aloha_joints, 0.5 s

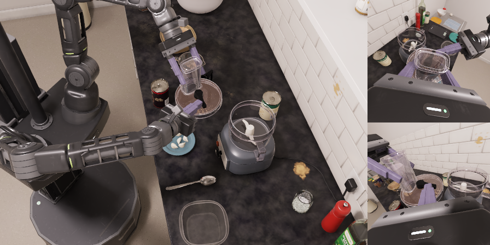R joints 1 49 46 72 14 43 109, 568 236 293, 4 94 -34, 100 -4 0, 0. L joints 21 -18 6 104 17 53 129, 504 303 334, 68 -29 -68, -40 -92 -1, 68. Torso joints 555. Camera 978 -461 1325, -32 48 -81, 84 54 -1
[0.365, -0.318, 0.111, 1.821, 0.296, 0.931, 2.247, 0.62, 0.011, 0.854, 0.807, 1.254, 0.253, 0.746, 1.901, 0.00, 0.555]

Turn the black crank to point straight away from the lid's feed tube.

[0.355, -0.313, 0.097, 1.817, 0.322, 0.947, 2.221, 0.53, -0.021, 0.927, 0.809, 1.151, 0.249, 0.804, 1.872, 0.00, 0.555]
